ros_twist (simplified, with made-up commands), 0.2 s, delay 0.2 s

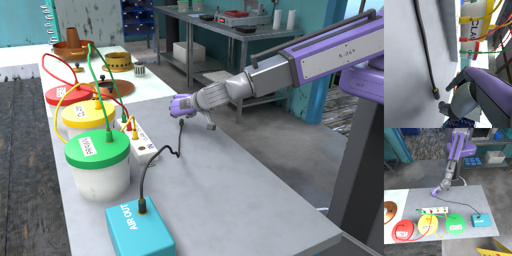R 510 -462 39, -47 -62 -63, 80 -60 0, 12, tips 15 26 122, 15 69 123, 7 36 87, -8 32 78, -19 32 71. Base. Camera 1084 356 521, -53 -70 -47, -80 60 0

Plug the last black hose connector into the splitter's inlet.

twist: {linear: {x: 0.004, y: -0.003, z: -0.018}, angular: {x: 0.00, y: 0.00, z: 0.00}}
gripper: {position: 0.012}
thumb: {thumb_x: 0.000, thumb_y: 0.000, thumb_z: 0.000}
index: {index_x: 0.000, index_y: 0.000, index_z: 0.000}
middle: {middle_x: 0.000, middle_y: 0.000, middle_z: 0.000}
ring: {ring_x: 0.000, ring_y: 0.000, ring_z: 0.000}
little: {little_x: 0.000, little_y: 0.000, little_z: 0.000}
cmd_vel: {linear: {x: 0.000, y: 0.000}, angular: {z: 0.00}}
